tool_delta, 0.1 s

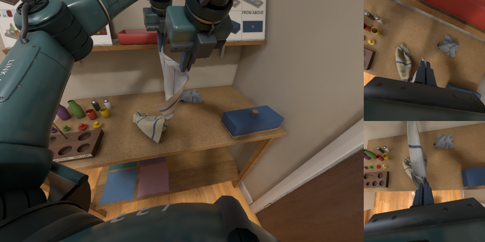R 9 99 327, -21 81 55, 93 0 36, 2. L -82 103 570, -13 93 35, 94 0 34, 2. Base. Head 19 41. Camera 511, 0 66 75, 100 0 0

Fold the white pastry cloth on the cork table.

R495503490496501504498 L495516493498500505498 B500500500
